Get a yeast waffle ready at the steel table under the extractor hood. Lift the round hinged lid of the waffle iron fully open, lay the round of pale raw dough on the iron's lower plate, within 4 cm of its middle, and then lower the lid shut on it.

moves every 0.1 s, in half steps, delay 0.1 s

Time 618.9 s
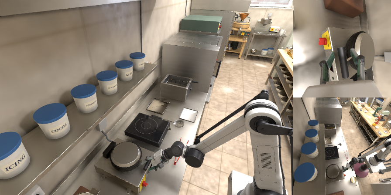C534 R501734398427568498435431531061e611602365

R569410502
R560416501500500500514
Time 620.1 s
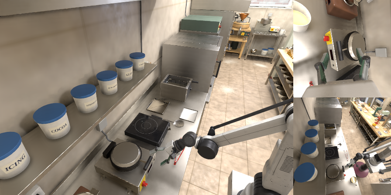C534 R515715398427569498434431531090e639594352

hold
hold
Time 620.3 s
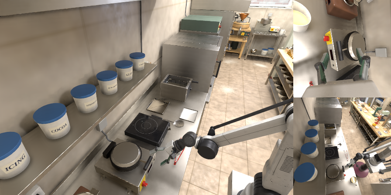C534 R515715398427569498434431531090e639594352

hold
hold
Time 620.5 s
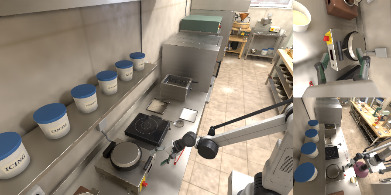C534 R515715398427569498434431531090e639594352

done
